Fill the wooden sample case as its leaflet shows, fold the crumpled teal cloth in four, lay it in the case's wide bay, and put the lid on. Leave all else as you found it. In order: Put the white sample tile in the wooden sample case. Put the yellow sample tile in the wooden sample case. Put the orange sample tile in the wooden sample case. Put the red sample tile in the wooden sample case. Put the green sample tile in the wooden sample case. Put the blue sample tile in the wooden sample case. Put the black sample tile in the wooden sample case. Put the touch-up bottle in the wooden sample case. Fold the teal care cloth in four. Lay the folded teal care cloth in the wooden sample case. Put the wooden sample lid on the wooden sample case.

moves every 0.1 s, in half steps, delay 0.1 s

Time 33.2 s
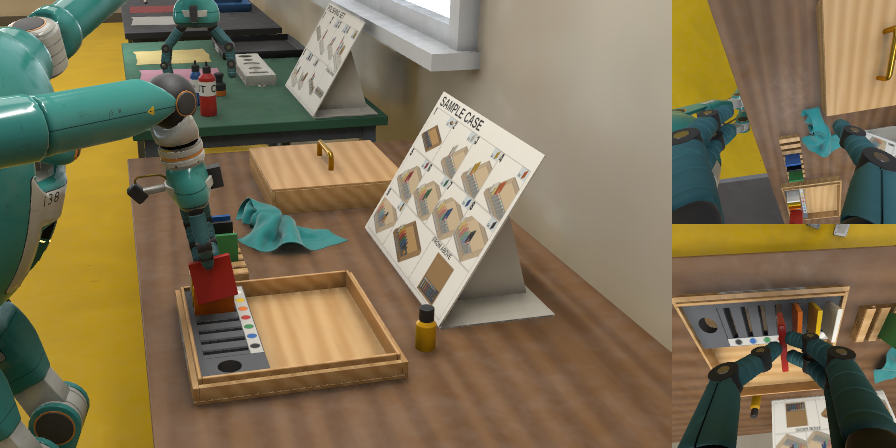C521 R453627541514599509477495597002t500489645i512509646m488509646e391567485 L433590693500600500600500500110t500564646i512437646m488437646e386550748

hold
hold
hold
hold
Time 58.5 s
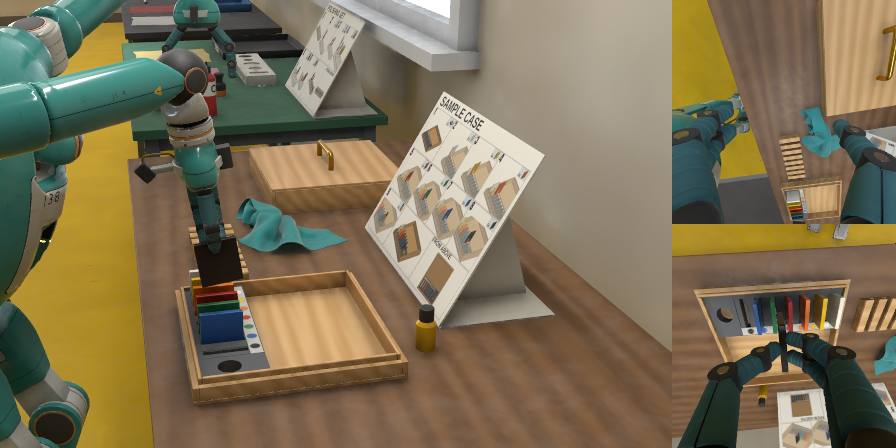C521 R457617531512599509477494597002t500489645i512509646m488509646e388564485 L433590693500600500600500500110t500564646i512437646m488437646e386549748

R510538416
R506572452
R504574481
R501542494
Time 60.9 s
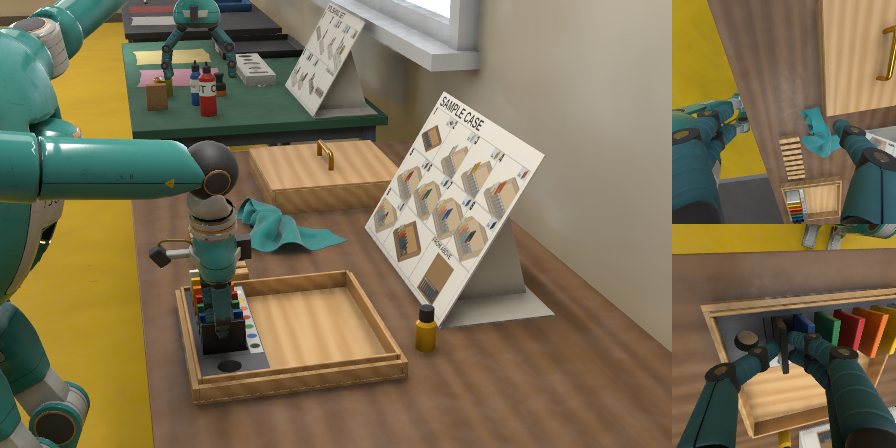C521 R460640520499598518479482596008t500486645i512511647m488512646e391572485 L433590693500600500600500500110t500564646i512437646m488437646e386550748

Rt500501500
hold
hold
R502462499
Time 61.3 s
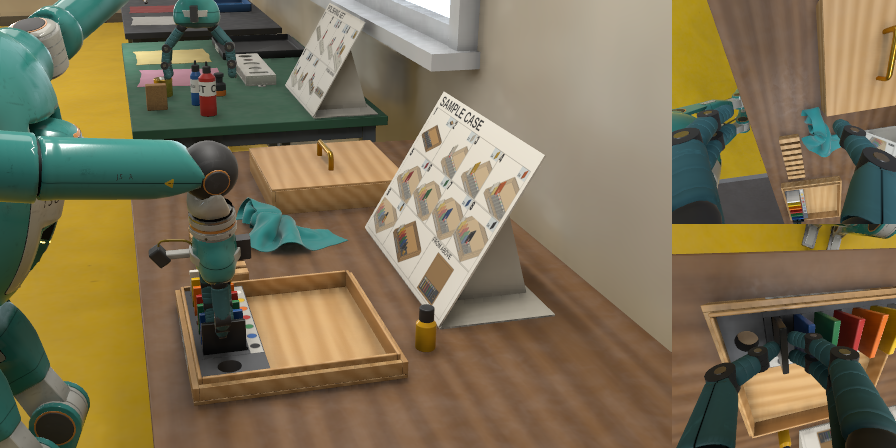C521 R460640520499598518479482596008t500487645i512512647m488512647e391571485 L433590693500600500600500500110t500564646i512437646m488437646e386550748

R504428499t500497500i500504500m500503500
R523426509497502499500t500488500i500513500m500512500
R544446518493502500500t500483501i500517500m500517500
R566470525488502501500i500514500
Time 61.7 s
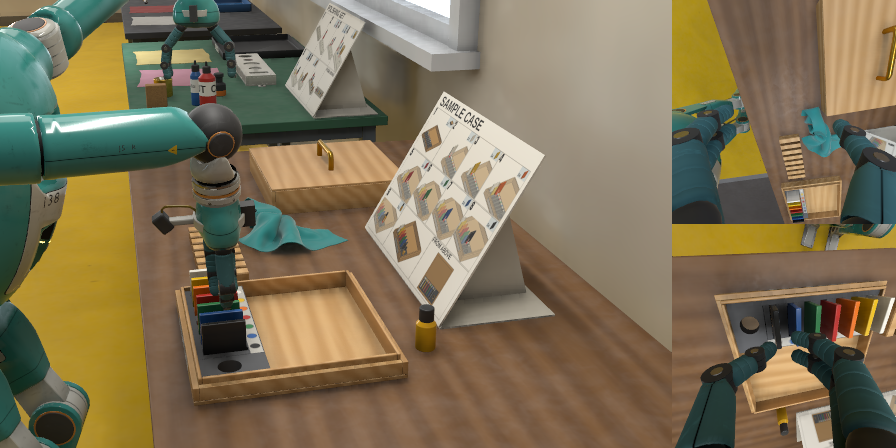C521 R463627521499599517479483596021t500480645i512519647m488518647e392569486 L433589693500600500600500500110t500564646i512437646m488437646e386550748

R580486528487502499500t500492500
R585494531487504499500
R585494531487504499500e581506565
R585494531484504499500
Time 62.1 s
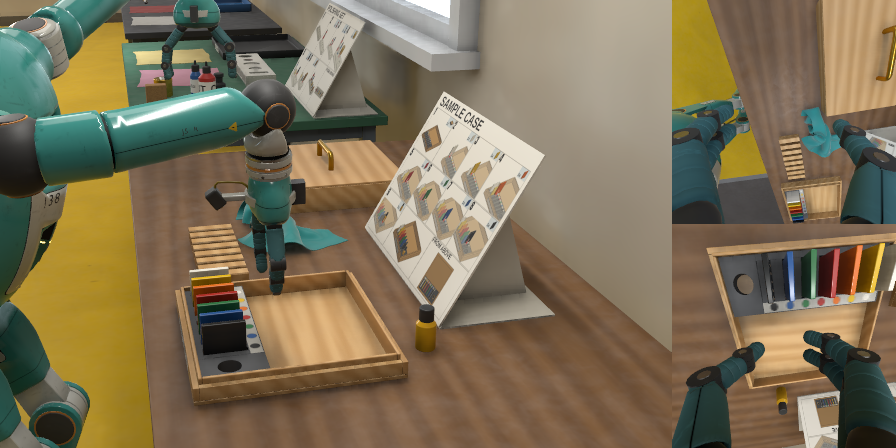C521 R480624526499600508481492598043t500469645i512529647m488529647e408573495 L433590692500600500600500500110t500564646i512437646m488437646e386550748

R578494529486502497500
R547500519492502498500
R518498505
hold
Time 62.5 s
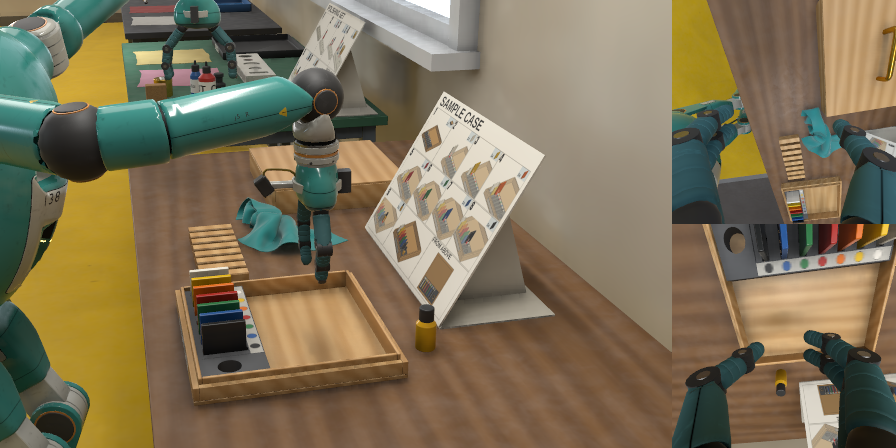C521 R493623531500600501483499599043t500469645i512530647m488530647e422573509 L433590693500600500600500500110t500564646i512437646m488437646e386549748

hold
B501500500
B509499502
B523496506
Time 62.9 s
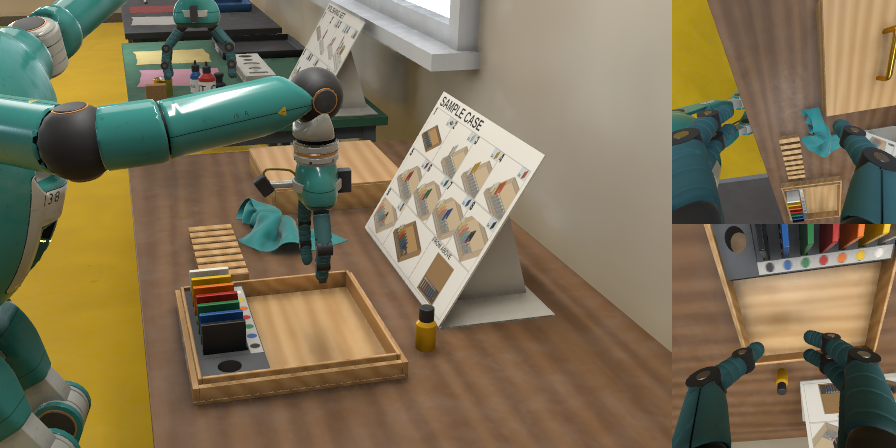C521 R493622531500600500483500599043t500469645i512530647m488530647e422573509 L433589693500600500600500500110t500564646i512437646m488437646e386549748

B539493509
R509510499499500503500 B549492511
B554491512
R501500502 B552492512
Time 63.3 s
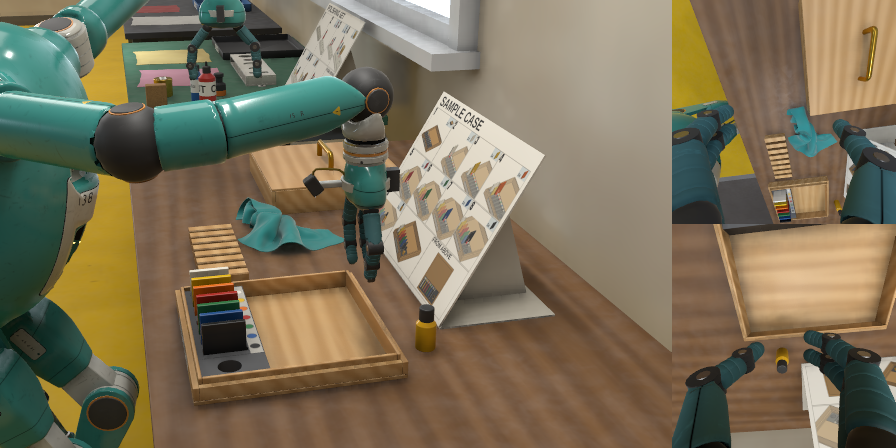C521 R513623532500600500480500598043t500469645i512530647m488530647e439573509 L448590692500600500600500502110t500564646i512437646m488437646e397549747

B543493511
B528495507
B513498503
hold
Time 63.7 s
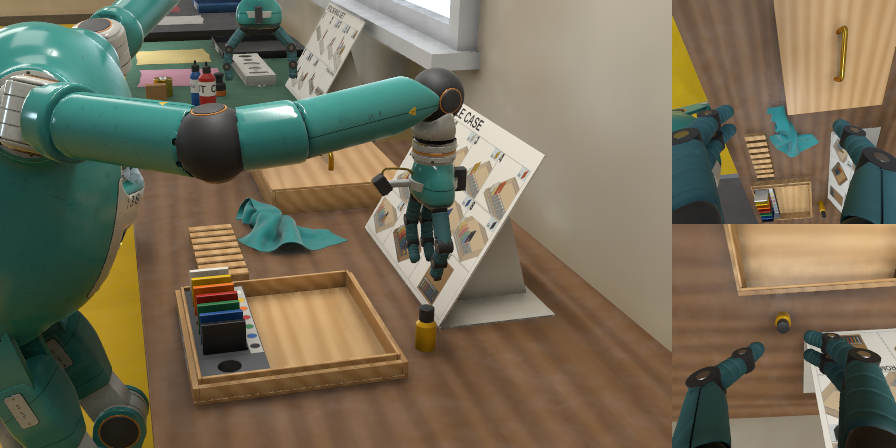C521 R533623535499600500478500597043t500469645i512530647m488530647e461573509 L464590692500600500600500505110t500564646i512437646m488437646e412549746

hold
hold
hold
hold
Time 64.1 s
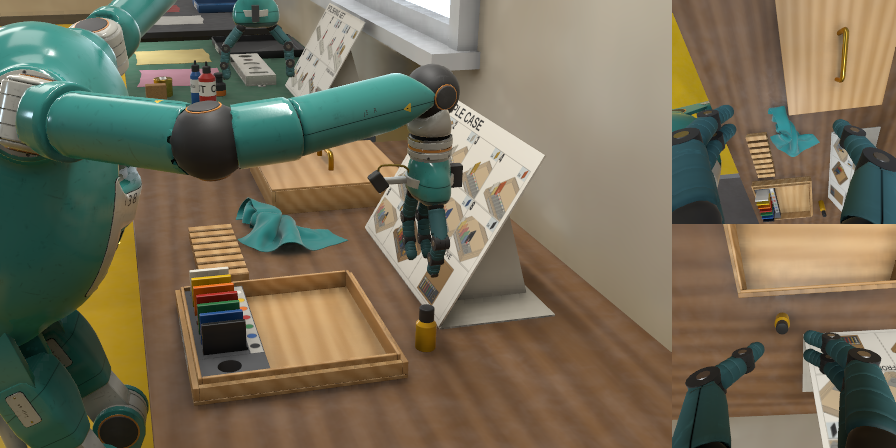C521 R531622535500600500478500598043t500469645i512530647m488530647e462573509 L462589693500600500600500505110t500564646i512437646m488437646e413549746

hold
hold
hold
hold
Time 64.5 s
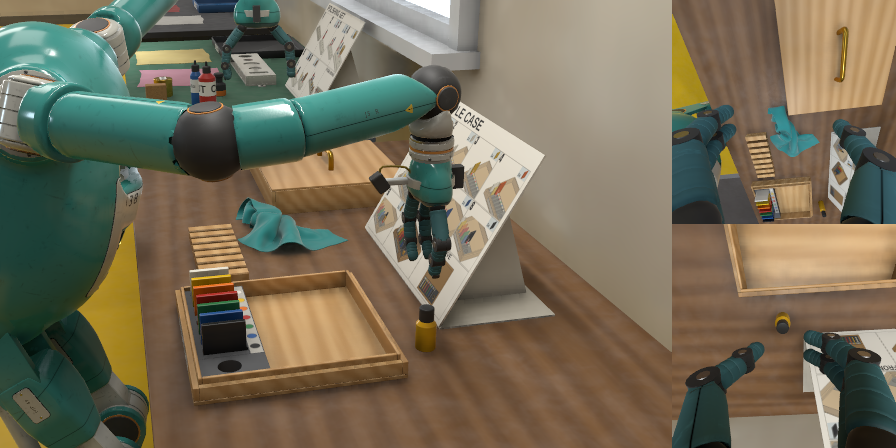C521 R531623535500600500478500598043t500469645i512530647m488530647e462573509 L462589693500600500600500505110t500564646i512437646m488437646e413549746

R502544499
R502582499
R502568499
R502524499
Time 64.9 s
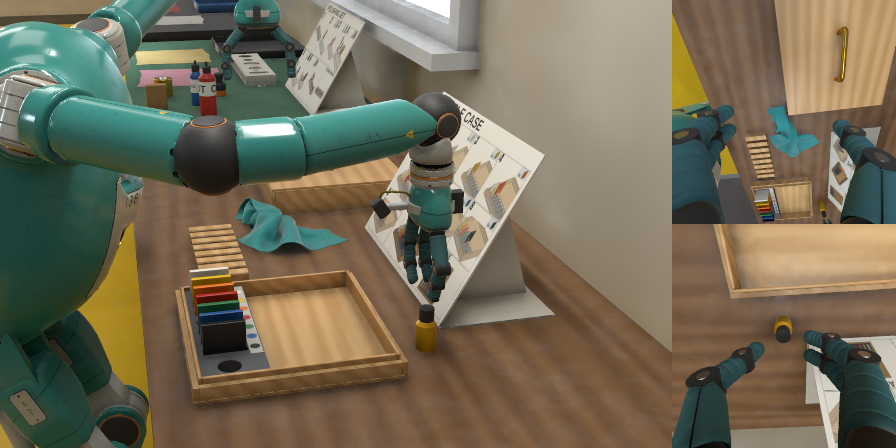C521 R531634534499600500478500598043t500469645i512530647m488530647e462577509 L463590693500600500600500505110t500564646i512437646m488437646e413549746

hold
hold
hold
hold
R499508498500498500500
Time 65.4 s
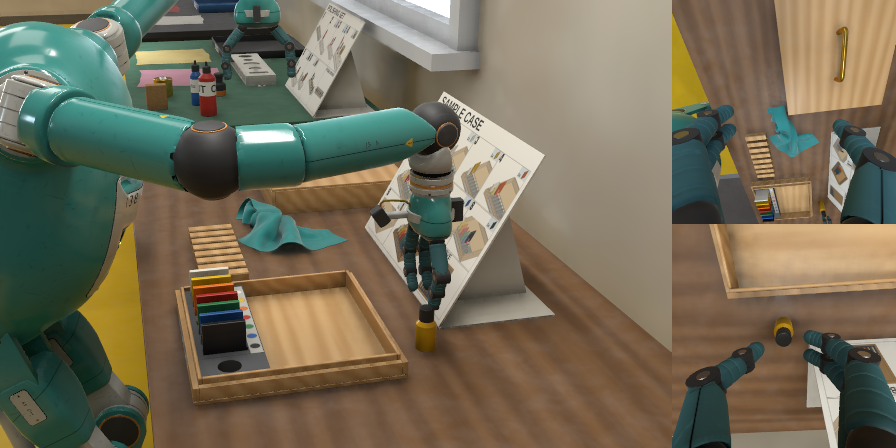C521 R532635534500600500478500597043t500469645i512530647m488530647e462579509 L462590693500600500600500505110t500564646i512437646m488437646e413549746

R498520497
R498534497
R499544498
R500548500
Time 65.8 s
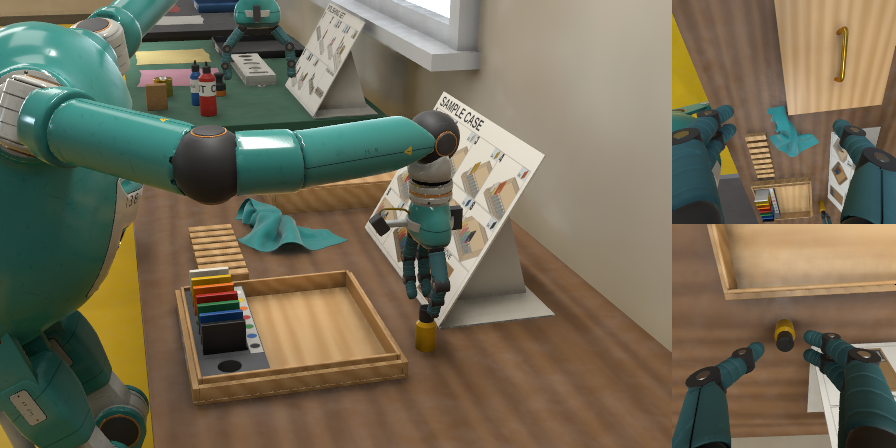C521 R531639534500600500477500597043t500469645i512530647m488530647e461580508 L462590693500600500600500505110t500564646i512437646m488437646e413549746

R500546500
R500528500
hold
hold
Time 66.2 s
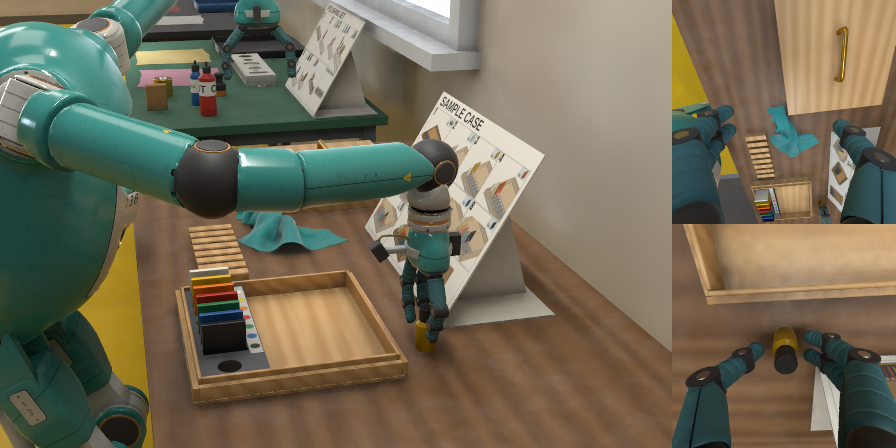C521 R531647534500600500477500597043t500469645i512530647m488530647e461585509 L463590693500600500600500505110t500564646i512437646m488437646e413549746

Rt500504500i500495500m500496500
Rt500505500m500495500
Ri500495500m500495500
Rt500504500i500495500m500495500
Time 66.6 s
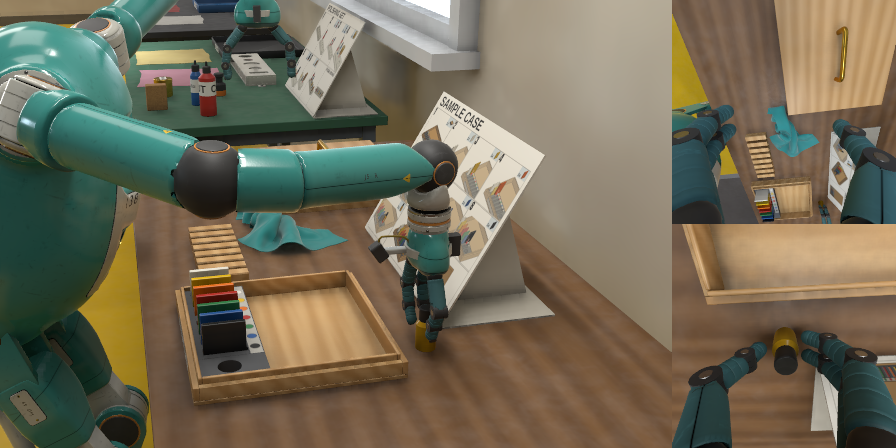C521 R531647534500600500477500597036t500473645i512526647m488526647e461585509 L463590693500600500600500505110t500564646i512437646m488437646e413549746

Rt500504500i500495500m500495500
Rt500504500i500495500m500495500
Rt500504500i500495500m500495500
Rt500504500i500495500m500495500
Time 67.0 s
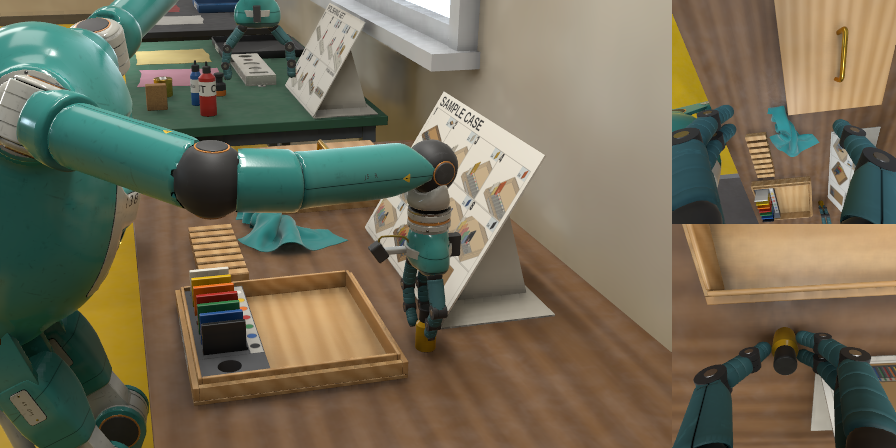C521 R531647534500600500477500597026t500477645i512520647m488521647e461585509 L463590693500600500600500505110t500564646i512437646m488437646e413549746

Rt500499500i500495500m500499500
Rt500499500i500494500
Rt500505499i500497499m500496499
Rt500513496i500494497m500491497
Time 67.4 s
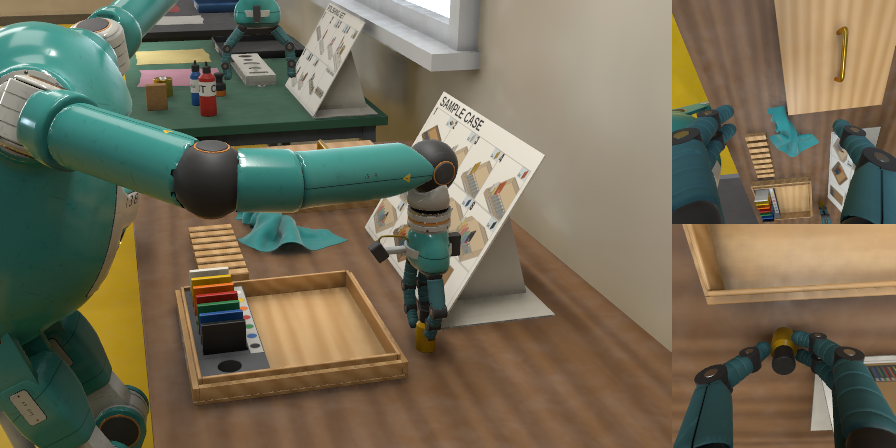C521 R531647534500600500477500597024t500477646i512516647m488520647e461585509 L462590693500600500600500505110t500564646i512437646m488437646e413549746

R500494500t500512496i500495497m500492497
R500456500t500512496i500493497m500491497
R500414500t500512496i500492497m500490497e501454497
R500392500
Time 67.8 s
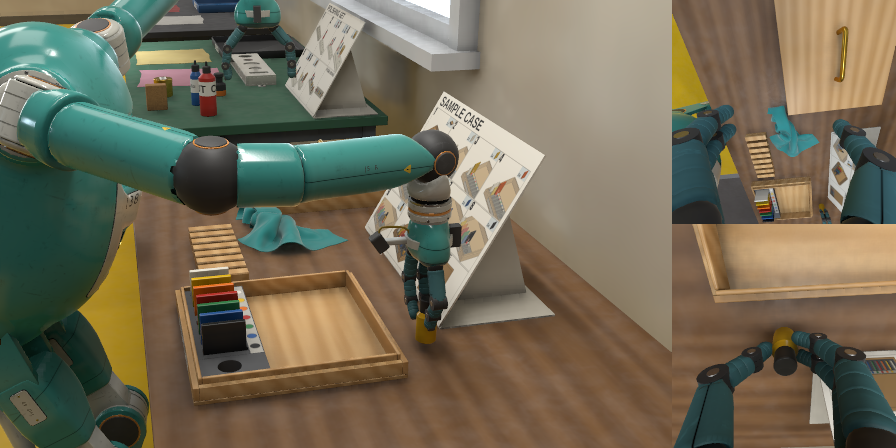C521 R531641534500600500477500597021t500480645i512516646m488519647e461583508 L463590693500600500600500505110t500564646i512437646m488437646e413549746

R498394501
R492398498
R484404494500502500500
R474436491499512498500
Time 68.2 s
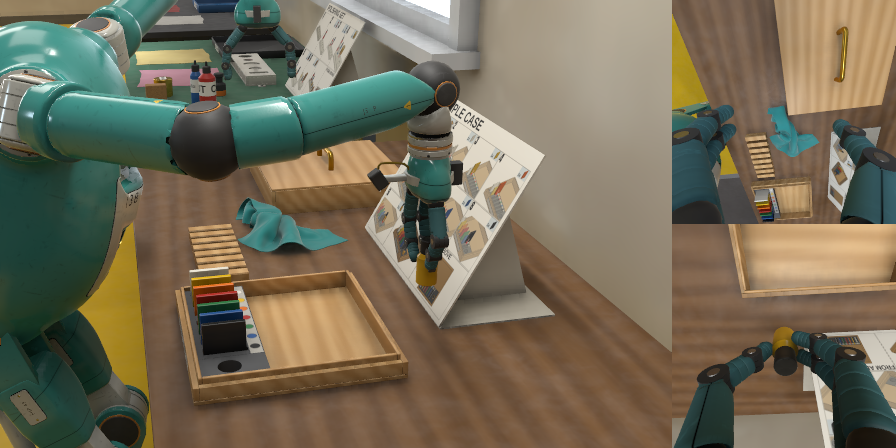C521 R530618534500600500477500597021t500480645i512516646m488519647e461572508 L463590693500600500600500505110t500564646i512437646m488437646e413549746

R465470488499526498500
R458492485499534498500
R453496484498536497500
R449500482498536497500e455486456
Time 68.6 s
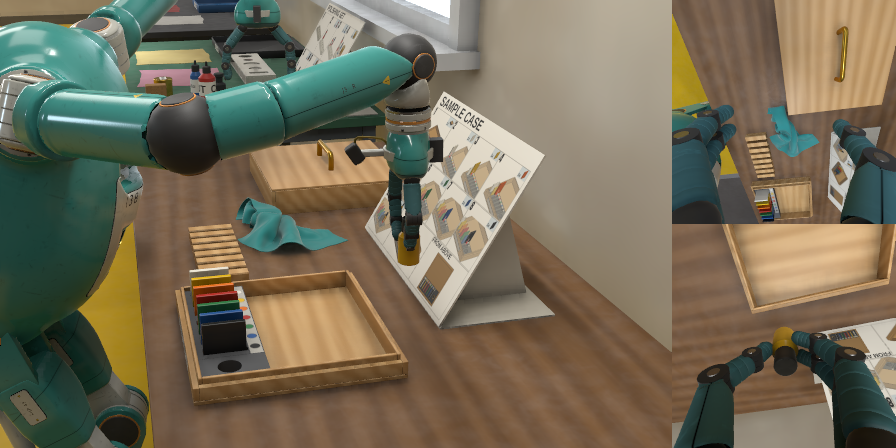C521 R522612531502600499496501600021t500480645i512516646m488519647e456569502 L463590693500600500600500505110t500564646i512437646m488437646e413549746

R446500481498536497500
R443500481499536498500t500513495i500491497m500488496
R443498481499536498500
R445500480499536498500t500514495i500490497
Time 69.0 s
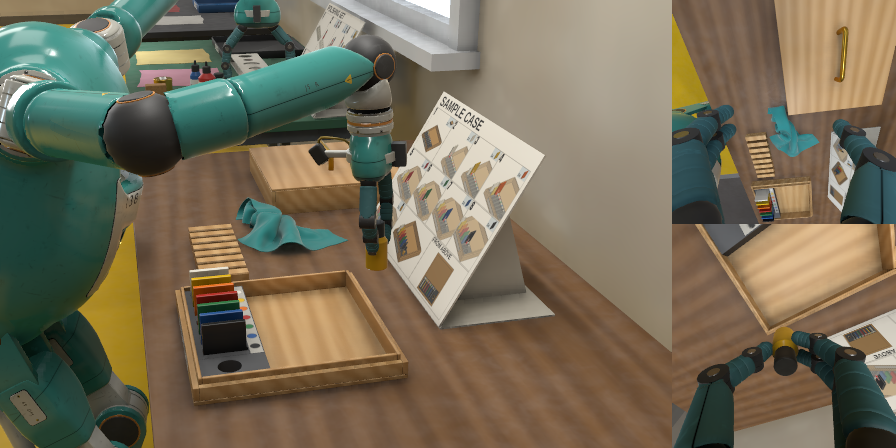C521 R510612527504600496523503597020t500480645i512516646m488519647e446566493 L462589693500600500600500505110t500564646i512437646m488437646e413549746

R446500481498536497500
R444500483498536497500
R443500481499536498500
R445500480499536498500
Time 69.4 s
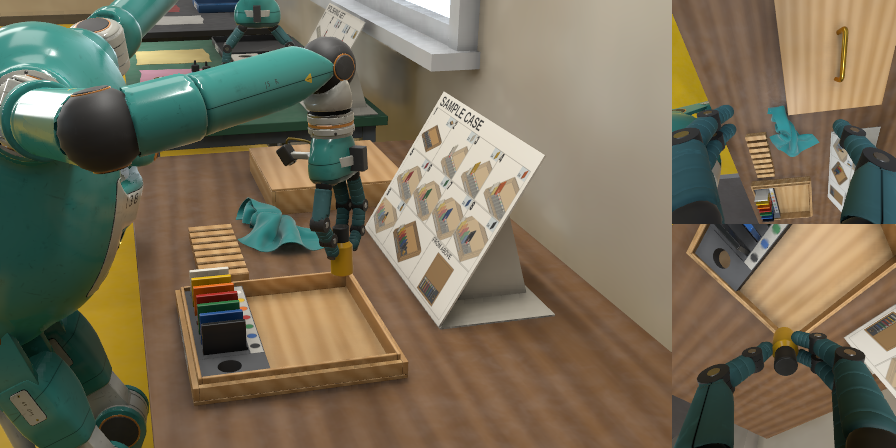C521 R498612523506600492549504587020t500480645i512516646m488519647e435563486 L463590693500600500600500505110t500564646i512437646m488437646e413549746

R445500480498536497500
R444500483498536497500
R444498483498536497500
R445498480498536497500
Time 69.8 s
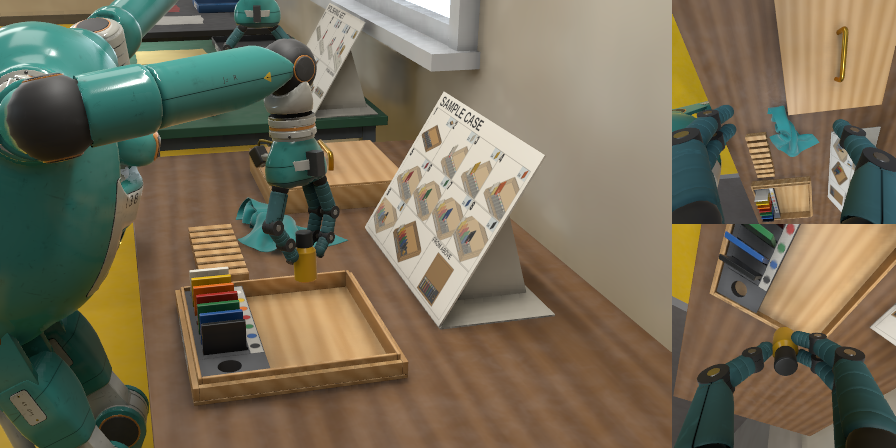C521 R486612518506599489570504571020t500480645i512516646m488519647e424558482 L463590693500600500600500505110t500564646i512437646m488437646e413549746

R446500481501536497500
R444500483501536497500
R446500481498536497500
R455500485498536497500
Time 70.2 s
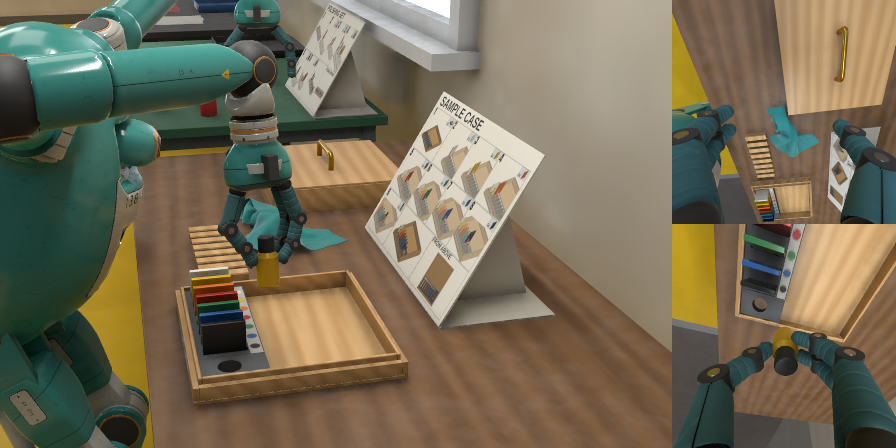C521 R474612514506599486587502549020t500480645i512516646m488519647e411553480 L463590693500600500600500505110t500564646i512437646m488437646e413549746

R468504488499534498500
R467514487499530498500
R461528486499524498500
R468558488499514498500
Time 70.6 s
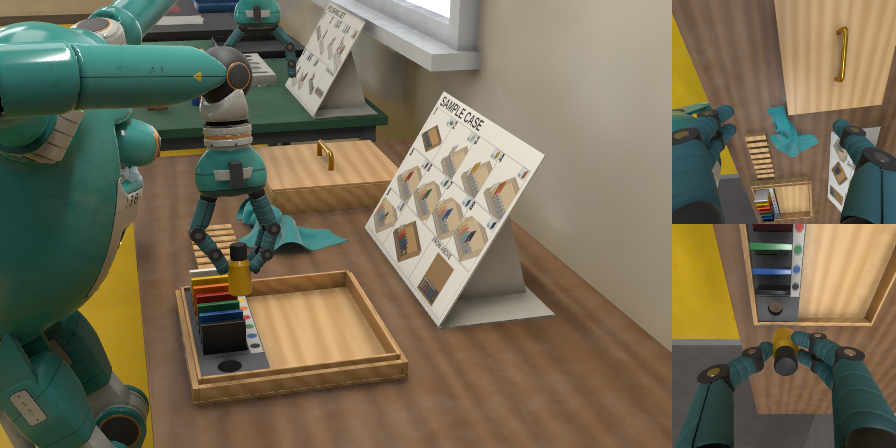C521 R466614511504599484596500527020t500480645i512516647m488519647e403549480 L463590693500600500600500505110t500564646i512437646m488437646e413549746

R478588493
R492600498i500490496m500487495
R498596501t500516494i500489496m500485495
R500562500
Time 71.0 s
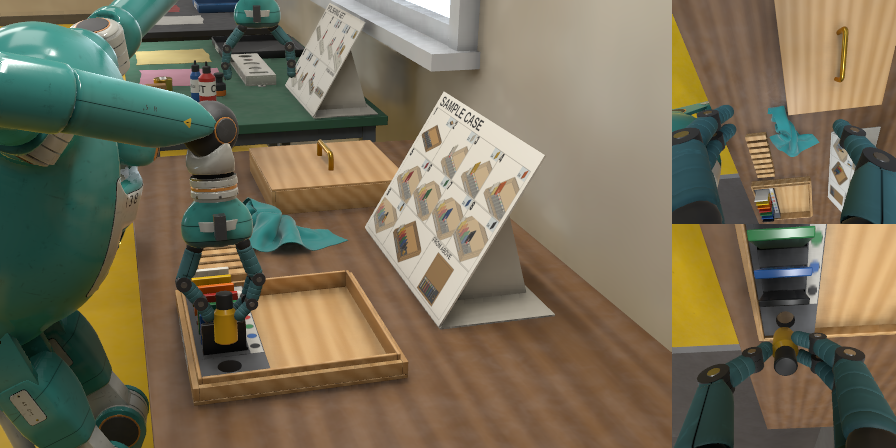C521 R462633510504598483597500523020t500480645i512516646m488519646e402548480 L463590693500600500600500505110t500564646i512437646m488437646e413549746

R500522500
R498502501
hold
hold
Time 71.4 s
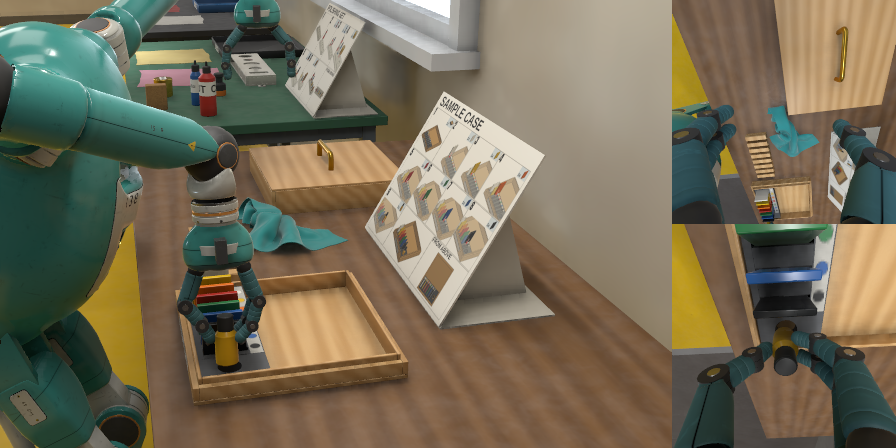C521 R462638510504598483597500523020t500480645i512516646m488519646e405551479 L462589693500600500600500505110t500564646i512437646m488437646e413549746

hold
R502502503498502497500
R503506508497502495500
R500510507
R499512503
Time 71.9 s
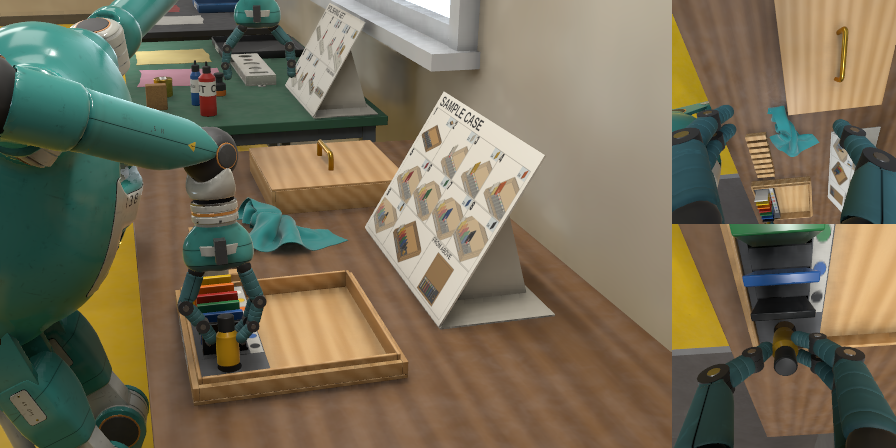C521 R462639511506598482597498522020t500480645i512516646m488519646e406551479 L462590693500600500600500505110t500564646i512437646m488437646e413549746

R499510503503500501500
R501506502508500502500
R501506497518500505500
R502508492523500506500
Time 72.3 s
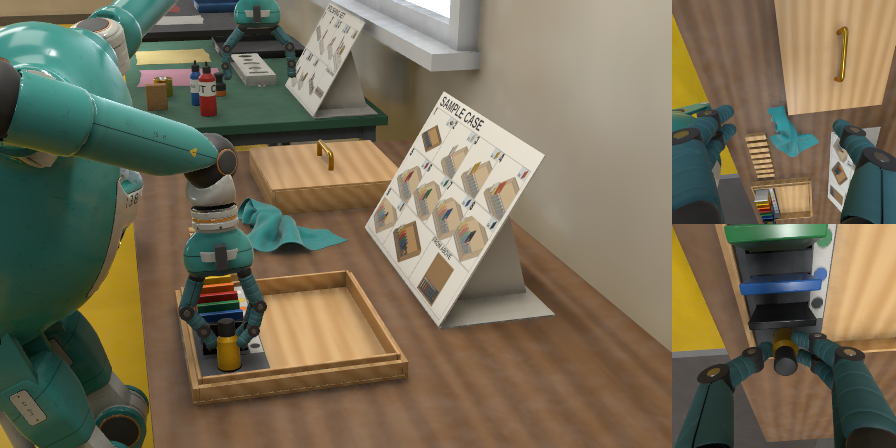C521 R462641512505599484597498522020t500480645i512516646m488519646e406552479 L463590693500600500600500505110t500564646i512437646m488437646e413549746

R502512492517500503500
R501516494508500502500
R501518497
R502516499503500501500t500512496i500492497m500489496
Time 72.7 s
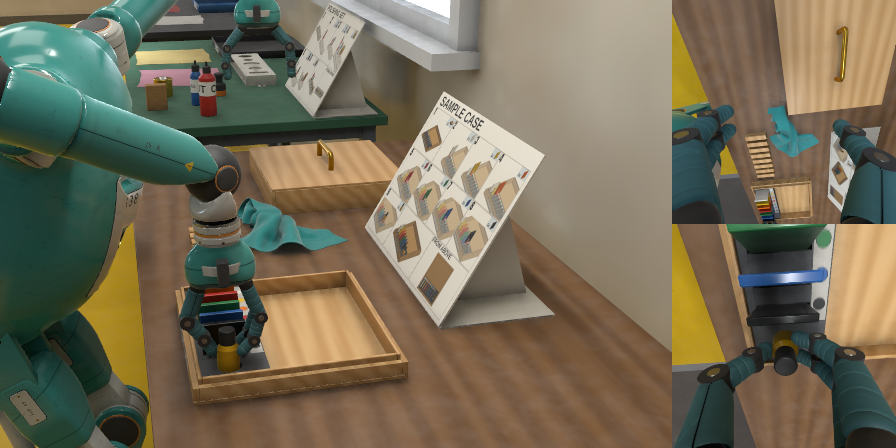C521 R462643510503600496598498522020t500480645i512516646m488519647e404551479 L462590693500600500600500505110t500564646i512437646m488437646e413549746

R502510499t500504499i500497499m500496499
R499504498t500499500i500501500m500501500
Rt500498500i500502500m500502500
Rt500497500i500503500m500503500
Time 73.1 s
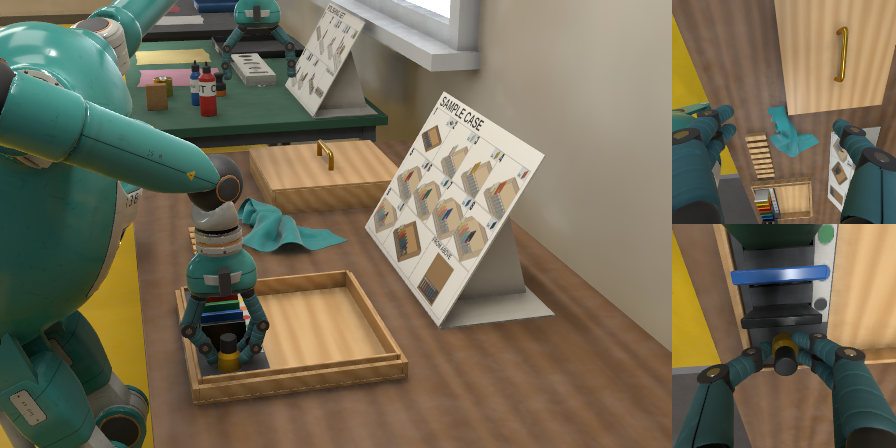C521 R463645510502600497598498522022t500479645i512517647m488520647e405551479 L462589693500600500600500505110t500564646i512437646m488437646e413549746

Rt500496500i500504500m500504500
Rt500493500i500510500m500506500
Rt500496500i500508500
Rm500503500
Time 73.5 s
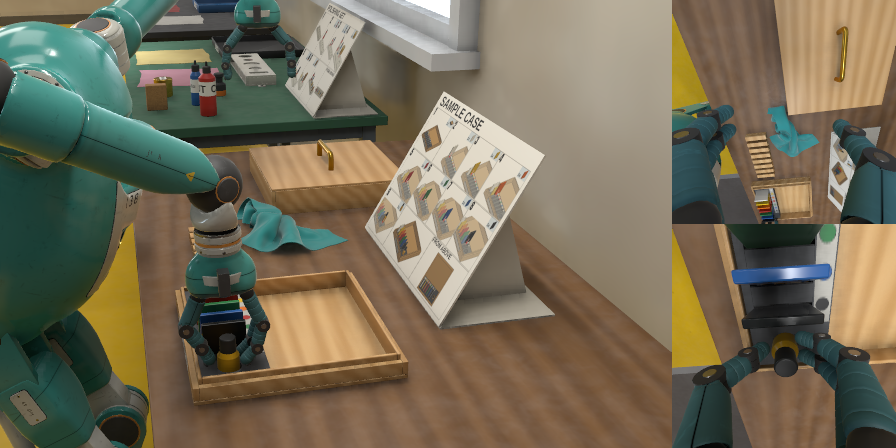C521 R462646510502600497598498522031t500474645i512521647m488524647e405551479 L463590693500600500600500505110t500564646i512437646m488437646e413549746

Rm500501500
hold
hold
R500456500 L503508486500510500500t500490500i500509500m500509500
R502412503e466478504 L508516473500522500500t500486500i500513500m500513500
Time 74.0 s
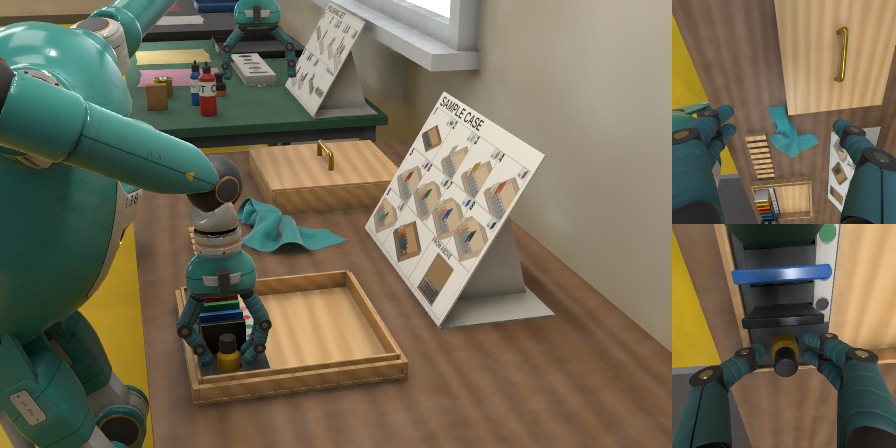C521 R462645510502600497598499522037t500472645i512527647m488527647e403550479 L463590692500600500600500504109t500564646i512438646m488438646e414550745

R510400518501492502500 L509520467500526500500i500513500m500513500
R517414535503484505500 L507520468500526500500i500513500m500513500
R523442547503484505500 L509520467500526500500t500497500i500513500m500513500
R526466552502484503500 L511518466500526500500t500496500i500512500m500512500
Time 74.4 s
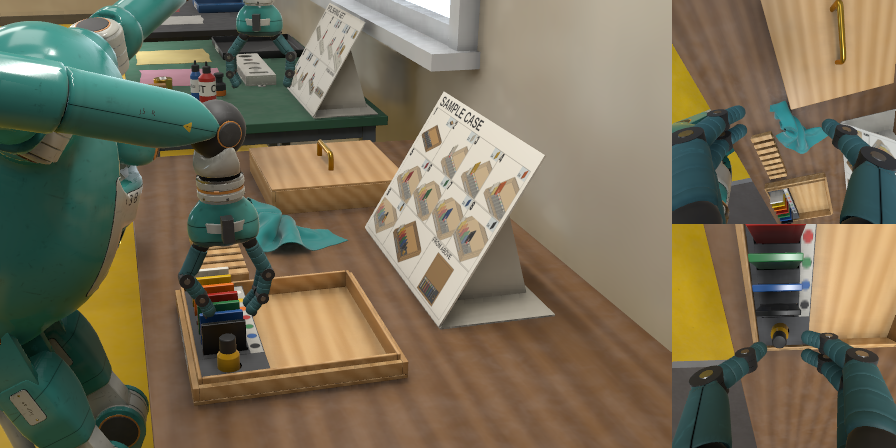C521 R464627514501600499596499527037t500472645i512527647m488527647e401548480 L464593686500600500599500488082t500551646i512452646m488452646e418550744

R525486551501476502500 L509518467500526500500t500494500i500512500m500512500
R524496549500468500500 L507520468500526500500t500491500i500512500m500512500
R527500557500466500500 L507520468500526500500t500490500i500512500m500512500
R533500569500464500500 L509518467500526500500t500491500i500505500m500505500
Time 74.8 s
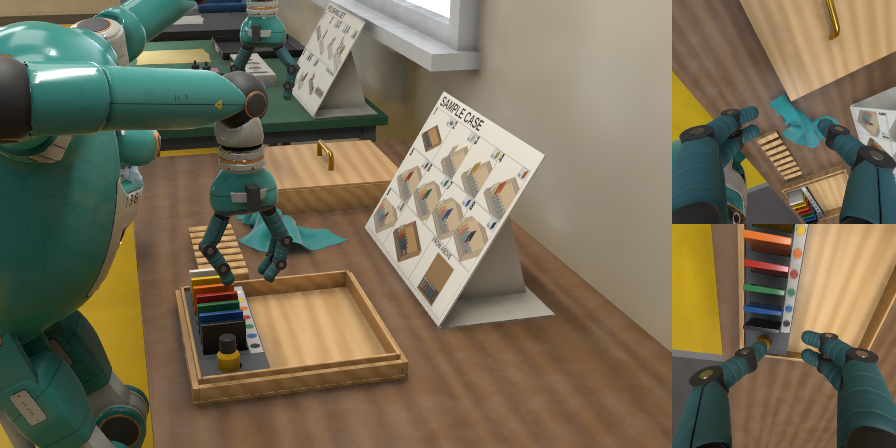C521 R470622525500600499590500544037t500472645i512527647m488527647e412553479 L466597679500600500595500469062t500545646i512466646m488466646e425552741

R536500577502464499500 L509518467500526500500t500488500i500505500m500505500
R536502577502464499500 L509520467499526498500t500488500i500503500m500503500
R536500577500464500500 L509520467499526498500t500498500i500501500m500501500
R536500577500464500500e586530543 L509518467500526500500t500494499i500507499m500507499
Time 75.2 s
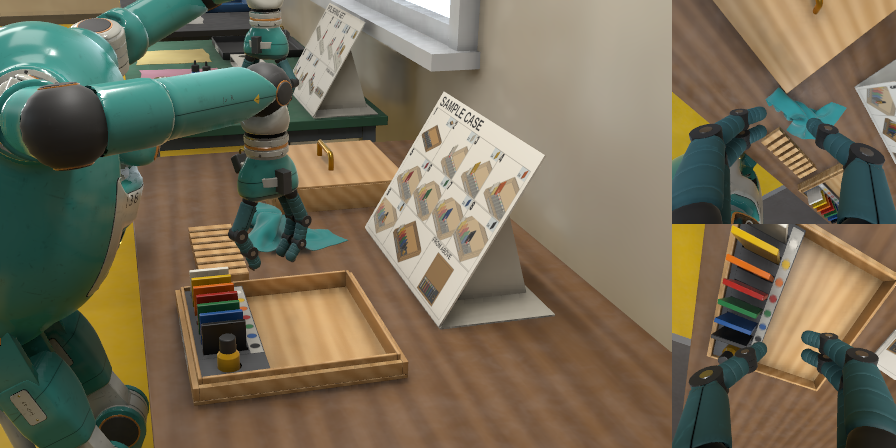C521 R477623540500600500575500566037t500472645i512527647m488527647e429562483 L468602672500600500587500450041t500532646i512474646m488474646e432554737

R536500577500464500500e579522548 L509518467500524500500t500496500i500501500m500501500e530506480
R538500576500464500500 L507520468500524500500t500493498i500503499m500503499
R538498576502464499500 L507518468500526500500t500487497i500508498m500508498
R535502575500464500500 L507520468500526500500t500499500i500499500m500499500
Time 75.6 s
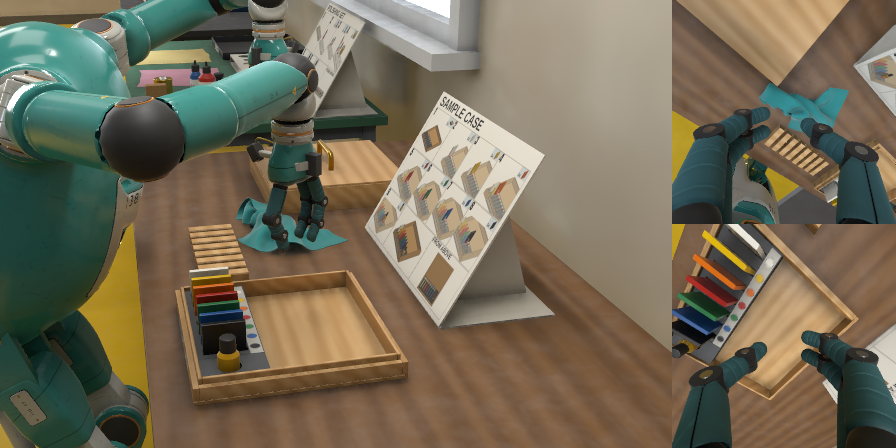C521 R485622557500600500554500584037t500472645i512527647m488527647e447568493 L469605665500600500576500435032t500526645i512477646m488477646e439556733

R535500575500464500500 L509518467500526500500i500497501m500497501
R536500577502466499500 L509520467500526500500
R535500575501466497500 L509520467500526500500
R535500575499464498500 L509518467499526498500
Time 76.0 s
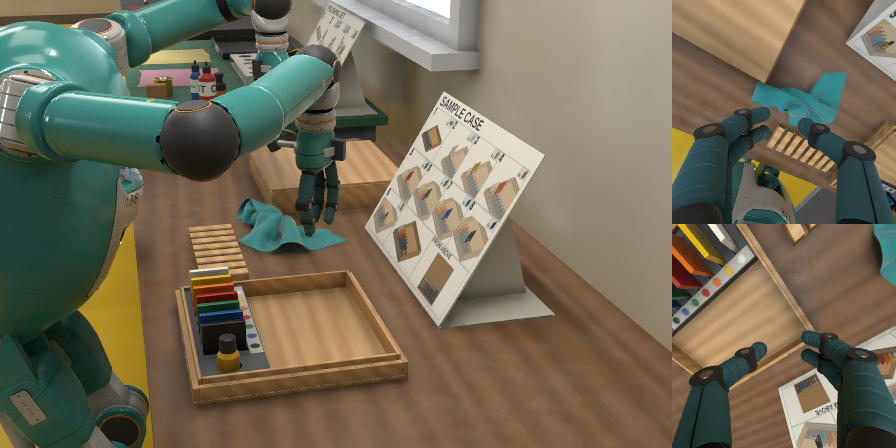C521 R493623573499600500530500595037t500472645i512527647m488527647e460572507 L471610658500600501562501421031t500525645i512477646m488477646e446559728

R536500577500464500500 L507518468499526498500
R536502577502464499500 L507520468498526501500
R535500575501464497500e531496573 L509520467500526500500
R537500574501464497500 L509518467500524500500
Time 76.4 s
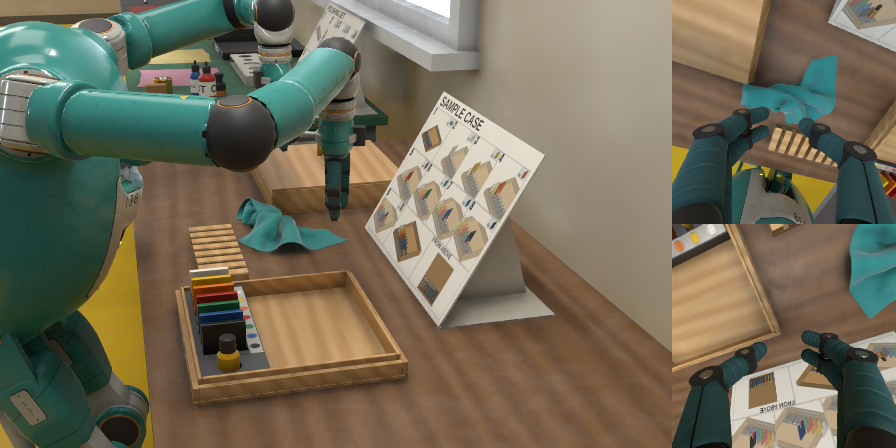C521 R501623590499600500503500600037t500472645i512527647m488527647e470574523 L473614651500600500545500411032t500525645i512476646m488476646e451562722

R536498577500464500500 L507518468499526498500
R535500575500464500500 L507520468500526500500
R535500575501464497500 L507520468500526500500
R537502574501464497500 L509518467500526500500
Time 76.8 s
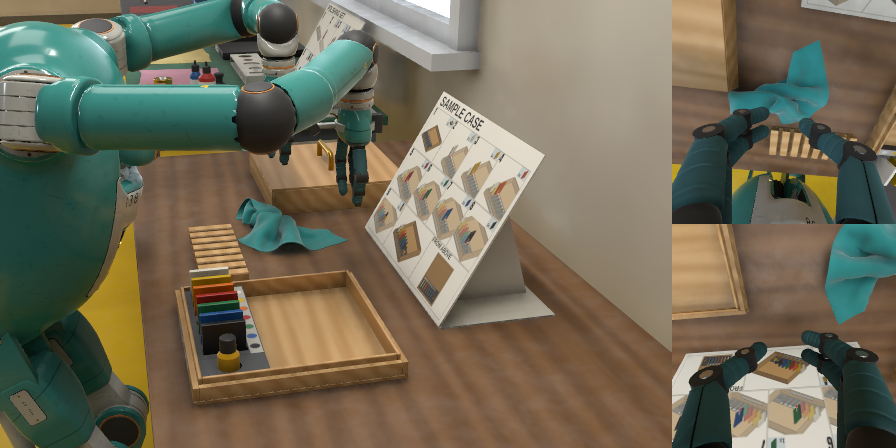C521 R509622606499600499476500597037t500472645i512527647m488527647e475573541 L475618644500600500527500404032t500525645i512476646m488476646e456565716

R536500577502464499500 L509518467500526500500
R533500572502468499500 L508518470499524498500
R521500544501480497500 L505512482499514498500
hold
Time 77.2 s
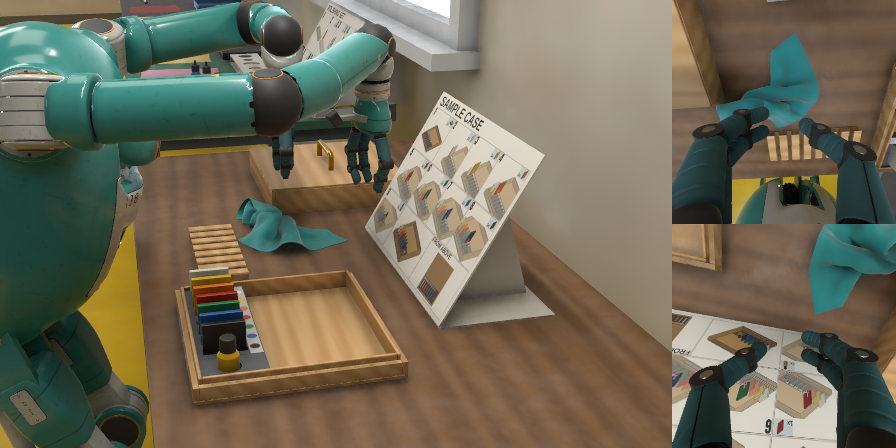C521 R517622622499600500452500588037t500472645i512527647m488527647e476573561 L477622637500600500508500400032t500525645i512476646m488476646e460568710

L499498498
R499500498500500500500
hold
hold
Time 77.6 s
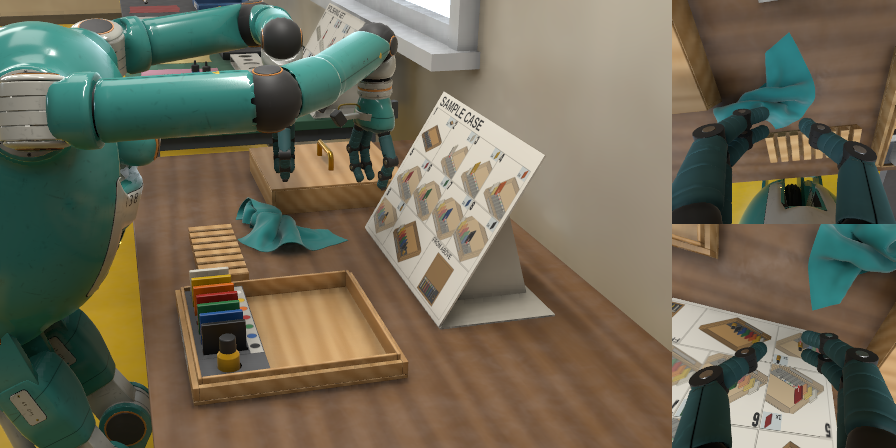C521 R517622624500600500449500586037t500472645i512527647m488527647e476573563 L477622636500600500506500400032t500525645i512476646m488476646e460568709

B499499501
R502500499 B493495511
B483487528
B474478545
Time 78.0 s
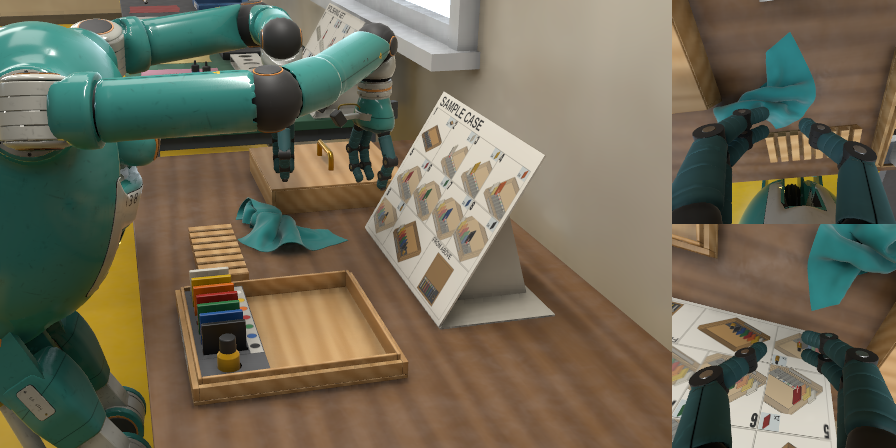C521 R517623625500600500448500586037t500472645i512527647m488527647e476572563 L476623637500600500507500400032t500525645i512476646m488476646e458568709

B470474551
L497498495 B473477546
B482485531
hold
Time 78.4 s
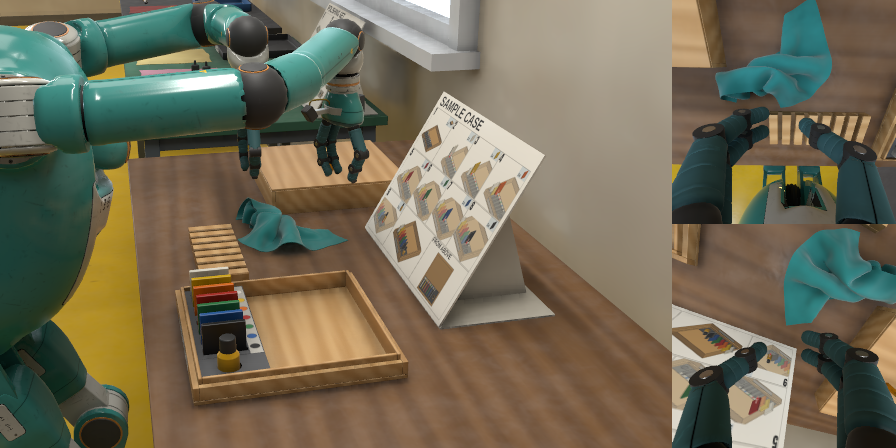C521 R502622633500600500437500578037t500472645i512527647m488527647e471572567 L460622639501600500521500402032t500525645i512476646m488476646e434568709

hold
hold
hold
hold
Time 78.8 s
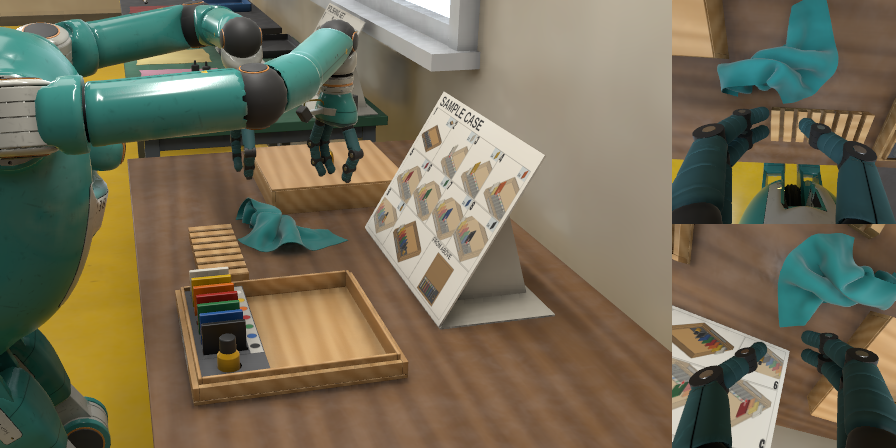C521 R501623635500600500435500576037t500472645i512527647m488527647e470573567 L459623640500600500523500403032t500525645i512476646m488476646e430568709

hold
hold
R501540502 L501540502
R500578500 L500580500
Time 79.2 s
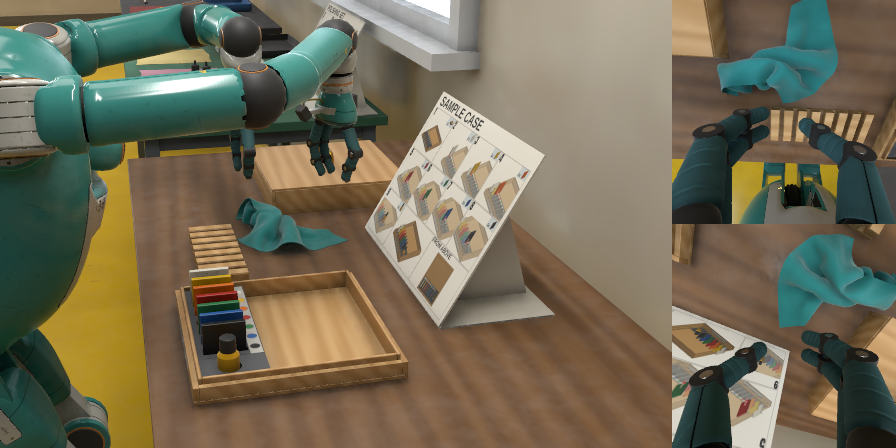C521 R501623635500600500435500576037t500472645i512527647m488527647e470573567 L459622640500600500523500403032t500525645i512476646m488476646e430568709

R499598498 L497598499
R500586500 L500586500
R498554501 L498556501500500500500
R500520500 L498520501
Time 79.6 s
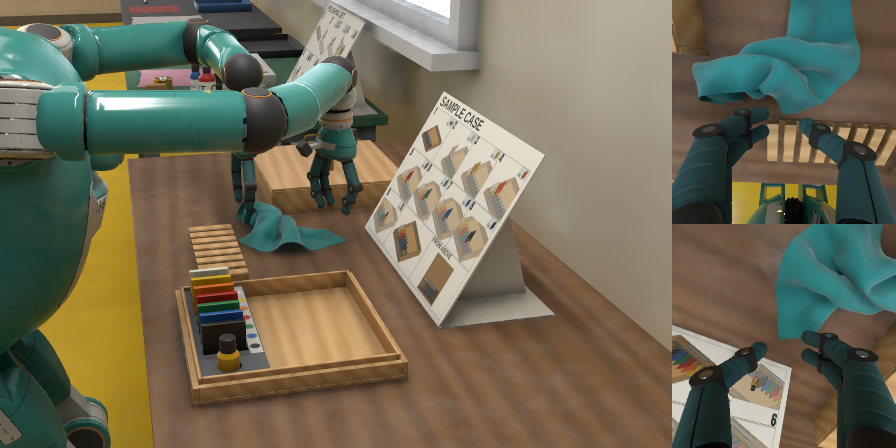C521 R501641634500600500435500576037t500472645i512527647m488527647e470583567 L459640640500600500523500403032t500525645i512476646m488476646e431579709

L499502498
hold
hold
hold
